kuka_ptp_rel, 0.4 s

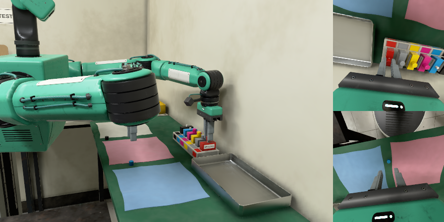R joints 100 36 -90 130 100 -89 81, 400 -100 111, 0 0 -100, -23 97 0, 34. L joints 96 4 -96 65 96 -87 73, 683 -50 85, 3 0 -100, -22 97 -1, 14. Torso joints 503. Base. Camera 409 -997 428, 12 96 -25, 99 -11 2

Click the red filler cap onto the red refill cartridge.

L: PTP_REL {A1 0.03, A2 0.18, A3 0.05, A4 0.16, A5 -0.01, A6 -0.06, A7 -0.01}
L: GRIP(7.8)
